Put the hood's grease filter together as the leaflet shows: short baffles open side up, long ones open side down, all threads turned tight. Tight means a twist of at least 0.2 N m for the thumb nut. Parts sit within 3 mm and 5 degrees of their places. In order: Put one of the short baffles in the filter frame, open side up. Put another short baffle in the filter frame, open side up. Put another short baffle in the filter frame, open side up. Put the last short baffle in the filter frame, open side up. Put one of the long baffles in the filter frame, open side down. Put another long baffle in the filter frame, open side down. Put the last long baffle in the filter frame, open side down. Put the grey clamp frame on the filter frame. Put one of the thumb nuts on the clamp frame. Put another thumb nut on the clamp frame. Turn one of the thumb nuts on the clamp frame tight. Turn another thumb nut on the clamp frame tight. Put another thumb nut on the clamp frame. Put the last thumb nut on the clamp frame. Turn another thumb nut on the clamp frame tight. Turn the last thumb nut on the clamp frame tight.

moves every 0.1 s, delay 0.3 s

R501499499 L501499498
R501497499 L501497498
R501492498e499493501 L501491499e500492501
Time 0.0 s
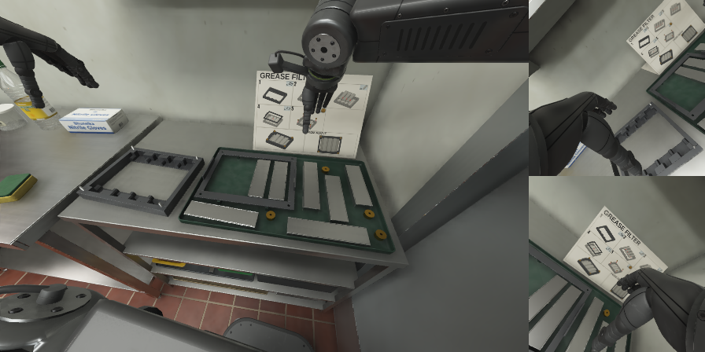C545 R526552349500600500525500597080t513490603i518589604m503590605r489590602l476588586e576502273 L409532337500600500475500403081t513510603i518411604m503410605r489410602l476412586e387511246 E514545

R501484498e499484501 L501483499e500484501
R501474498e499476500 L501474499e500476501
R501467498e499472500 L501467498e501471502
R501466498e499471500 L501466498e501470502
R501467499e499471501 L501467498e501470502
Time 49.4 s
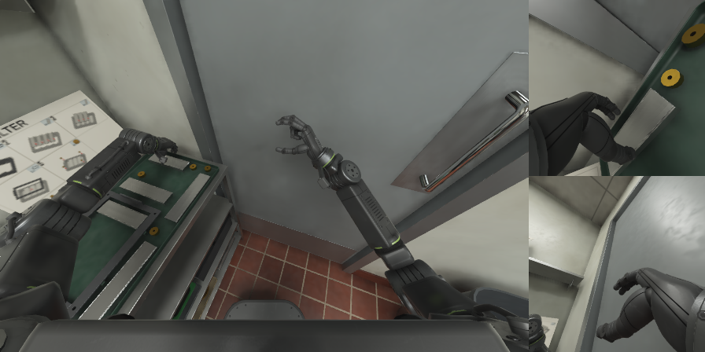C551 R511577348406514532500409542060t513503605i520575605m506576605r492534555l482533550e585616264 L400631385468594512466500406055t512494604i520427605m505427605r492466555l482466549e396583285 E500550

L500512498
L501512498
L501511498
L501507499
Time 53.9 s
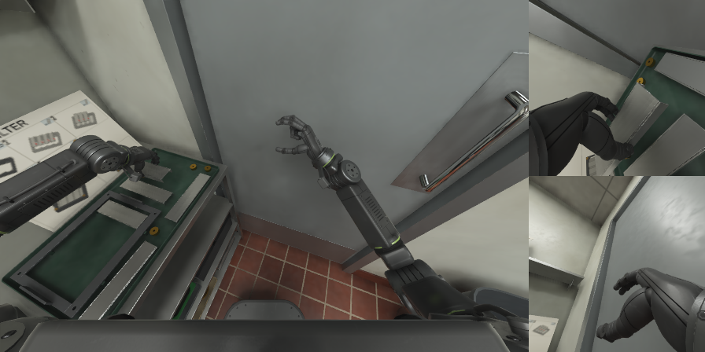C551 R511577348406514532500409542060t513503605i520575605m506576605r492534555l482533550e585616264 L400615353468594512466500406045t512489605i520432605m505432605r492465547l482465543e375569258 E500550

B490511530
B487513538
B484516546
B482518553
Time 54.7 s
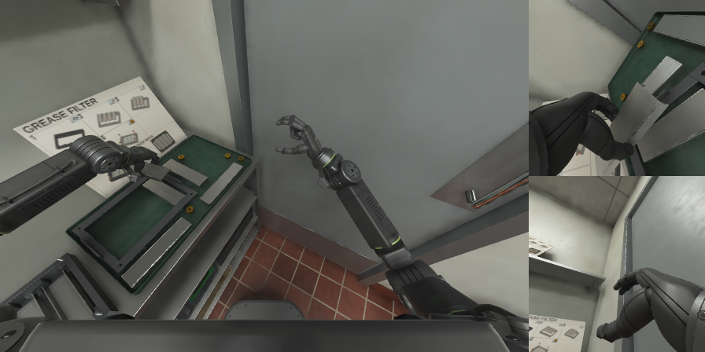C551 R511577348406514532500409542060t513503605i520575605m506576605r492534555l482533550e587616263 L400615353468594512466500406045t512489605i520432605m505432605r492465547l482465543e377569261 E500550

B472526580
B471527583
B470527585
B470528586
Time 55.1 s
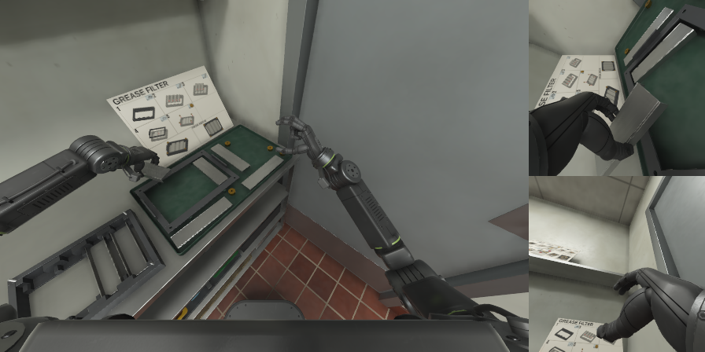C551 R511577348406514532500409542060t513503605i520575605m506576605r492534555l482533550e588616263 L400615353468594512466500406045t512489605i520432605m505432605r492465547l482465543e378569262 E500550

B470528586
B470528585
B471527584
B472526581
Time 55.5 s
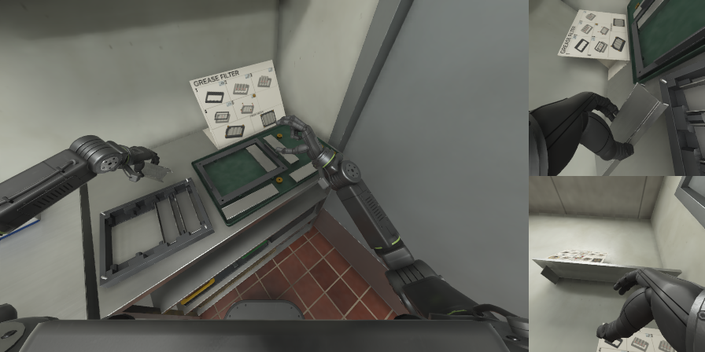C551 R511577348406514532500409542060t513503605i520575605m506576605r492534555l482533550e588616263 L400615353468594512466500406045t512489605i520432605m505432605r492465547l482465543e379569263 E500550

B473525577
B475524572
B477522567
B479520562
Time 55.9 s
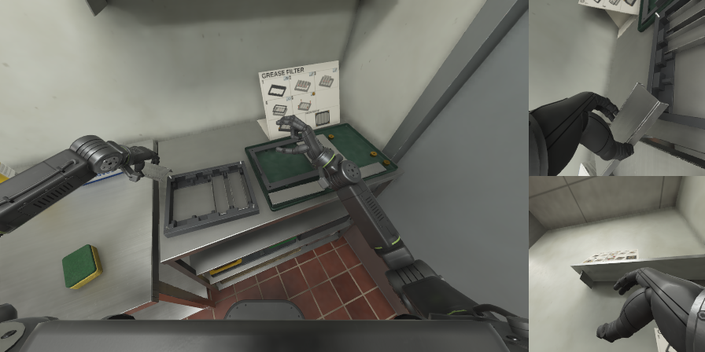C551 R511577348406515532500409542060t513503605i520575605m506576605r492534555l482533550e588616263 L400615353468594512466500406045t512489605i520432605m505432605r492465547l482465543e379569263 E500550

B481518555
B484516548
B487514539
B490511531
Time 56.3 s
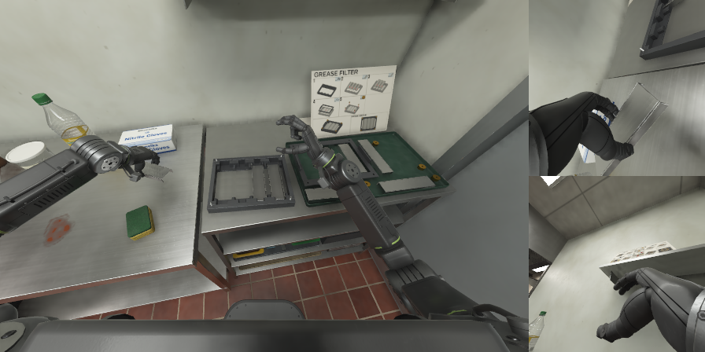C550 R511577349406514532500409542060t513503605i520575605m506576605r492534555l482533550e588616264 L400615353468594512466500406045t512489605i520432605m505432605r492465547l482465543e378569262 E500550

B493508523
B495505515
hold
hold
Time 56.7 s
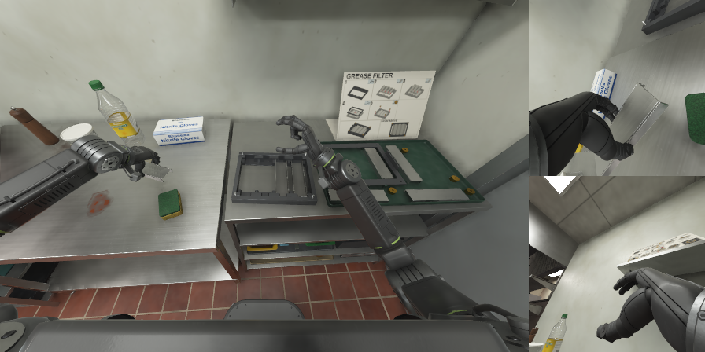C550 R511577349406514532500409542060t513503605i520575605m506576605r492534555l482533550e586616265 L400615354468594512466500406045t512489605i520432605m505432605r492465547l482465543e376569259 E500550

hold
hold
hold
hold
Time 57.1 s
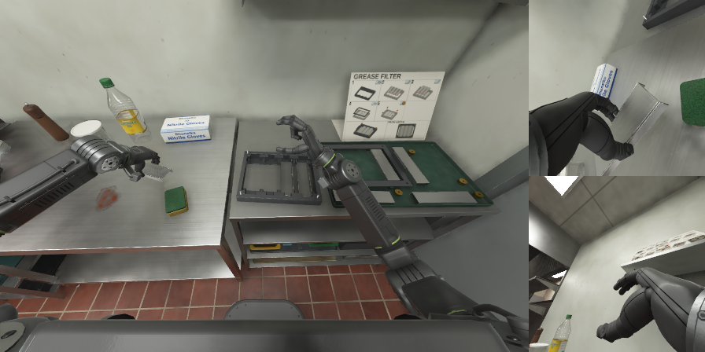C550 R511577349406514532500409542060t513503605i520575605m506576605r492534555l482533550e585616265 L400615354468594512466500406045t512489605i520432605m505432605r492465547l482465543e376569259 E500550

hold
hold
R502500500 L503498499
R503503506 L508496498500503497500
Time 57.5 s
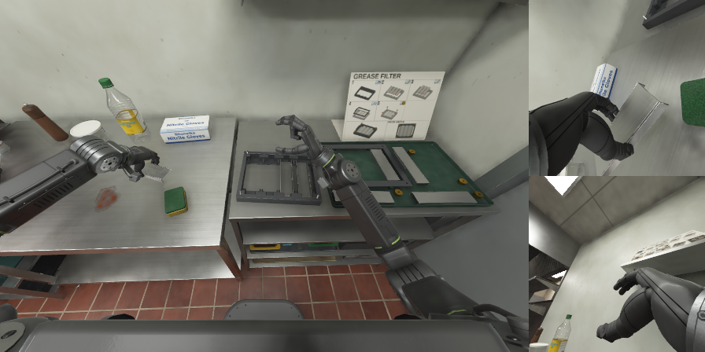C551 R511577348406514532500409542060t513503605i520575605m506576605r492534555l482533550e585616264 L400615353468594512466500406045t512489605i520432605m505432605r492465547l482465543e376569258 E500550

R505506512 L516492498500508494500
R506509517 L528487497501514489500
R507509518500499500500 L540482497501520485500
R505507514 L551478496501524480500
L558475496501528477500
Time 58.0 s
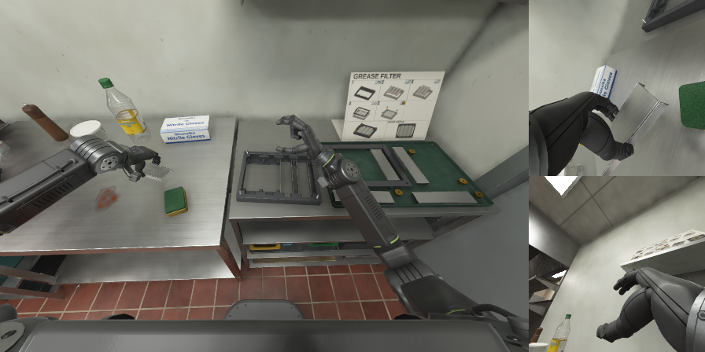C550 R512578350406514532500409542060t513503605i520575605m506576605r492534555l482533550e584616265 L402614353470595513463501407045t512489605i520432605m505432605r492465547l482465543e375569258 E500550

L562474496502529475500
L563473496503529474500
L562474496504526473500
L561474496506522471500
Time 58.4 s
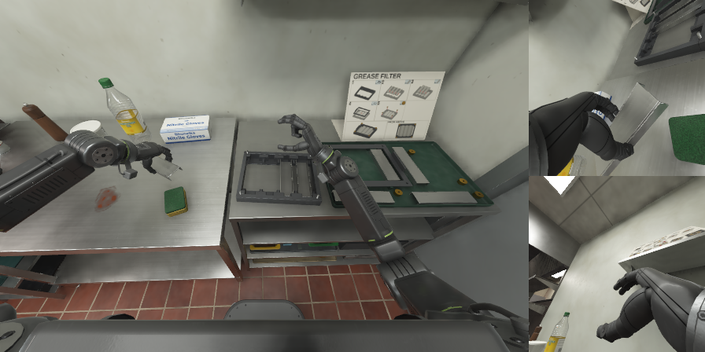C551 R513580355406514531500409542060t513503605i520575605m506576605r492534555l482533550e581616268 L414610353488598517447508416045t512489605i520432605m505432605r492465547l482465543e376569258 E500550

L563475496507518468500
L565475496507516466500
L564475496507514466500
L563476496507512466500e528542516
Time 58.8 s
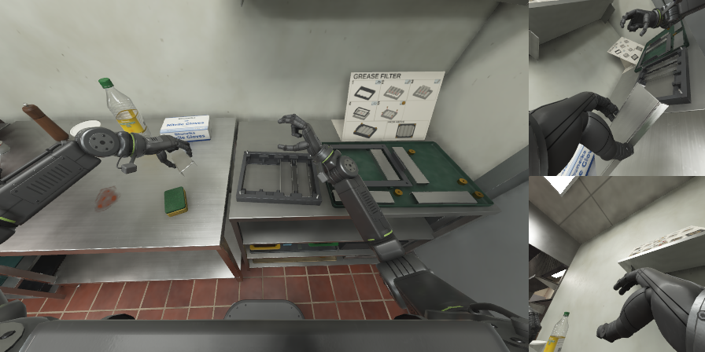C551 R513580355406514531500409542060t513503605i520575605m506576605r492534555l482533550e581616268 L436601352524595519428530437045t512489605i520432605m505432605r492465547l482465543e378573263 E500550

L564476496507508466500e532546513
L567476495507504464500e538550511
L571476495506499463500
L571476494504494462500
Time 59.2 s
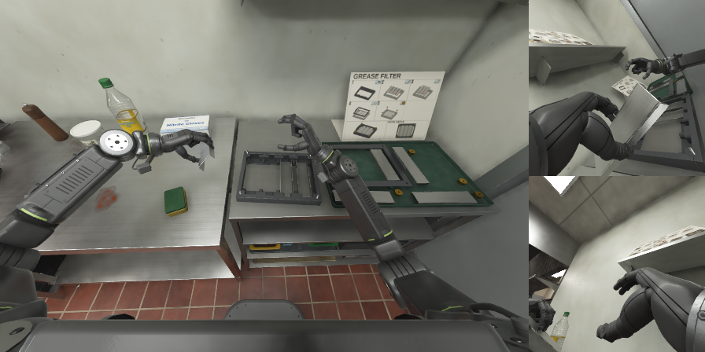C551 R513580355406514531500409542060t513503605i520575605m506576605r492534555l482533550e581616268 L457593351558579518435559452045t512489605i520432605m505432605r492465547l482465543e384584267 E500550

L569477494503492464500
L563478494502492466500
L552482495502493472500
L539486496501494479500
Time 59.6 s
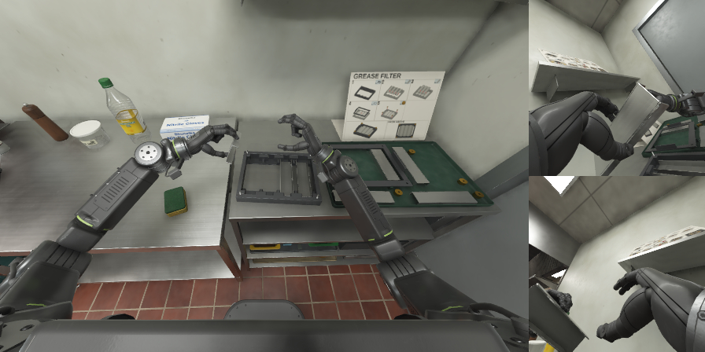C551 R513580355406514531500409542060t513503605i520575605m506576605r492534555l482533550e581616268 L479585350584550521462582458045t512489605i520432605m505432605r492465547l482465543e397600270 E500550

L524491497501496487500
hold
hold
hold
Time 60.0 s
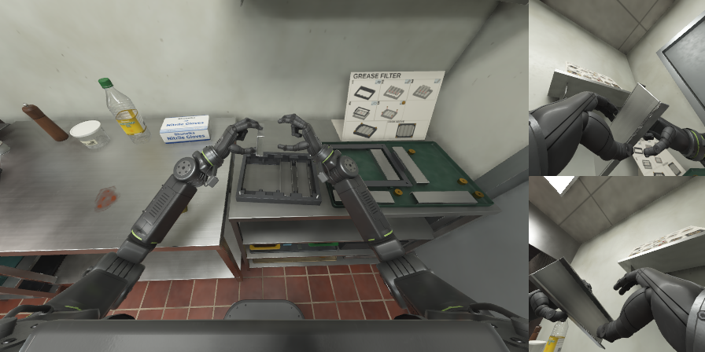C551 R513580355406514531500409542060t513503605i520575605m506576605r492534555l482533550e581616268 L497578349594520529494590458045t512489605i520432605m505432605r492465547l482465543e417616268 E500550

hold
hold
hold
Lt501476495i500511499m499511498r499499500
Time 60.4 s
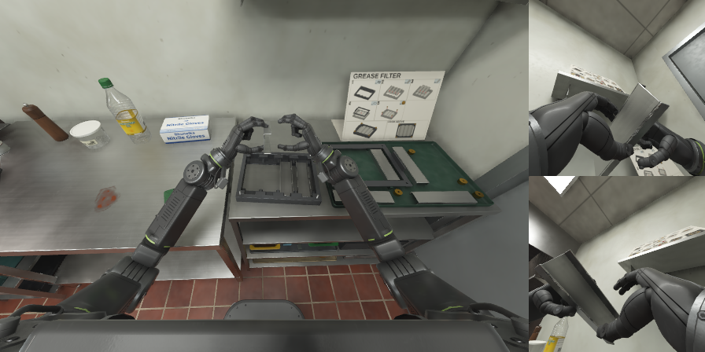C551 R513580355406514531500409542060t513503605i520575605m506576605r492534555l482533550e581616268 L500577348594515531500591458045t512489605i520432605m505432605r492465547l482465543e422618267 E500550

hold
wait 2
R494499499
R487499498
R480499498501499499500
